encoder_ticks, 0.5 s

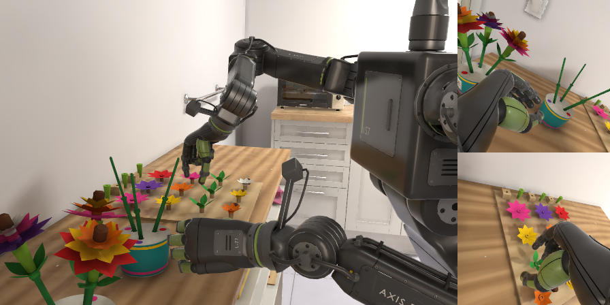R joints 104 38 -111 123 -117 99 -39, 448 -193 128, 11 4 -99, 57 -82 3, 27, tips 15 19 124, 15 79 126, 6 44 73, -10 40 64, -22 39 58. L joints -4 45 -12 127 43 -28 69, 448 141 130, 30 -87 -40, -95 -25 -16, 11, tips 15 -34 124, 21 -60 125, 4 -60 125, -12 -60 122, -28 -62 109. Torso joints 465. Base. Camera 442 786 419, -7 -97 -23, -100 7 1
3232,2484,782,3446,716,3177,1609,27,15,19,124,15,79,126,6,44,73,-10,40,64,-22,39,58,2007,2559,1911,3496,2538,1731,2833,11,15,-34,124,21,-60,125,4,-60,125,-12,-60,122,-28,-62,109,465,0,0,2048

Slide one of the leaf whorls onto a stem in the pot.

3201,2542,726,3384,750,3184,1499,29,15,16,124,15,77,126,6,43,75,-10,40,66,-21,39,58,2008,2559,1911,3496,2538,1731,2833,11,15,-34,124,21,-59,126,4,-60,125,-13,-60,122,-28,-62,109,465,0,0,2048
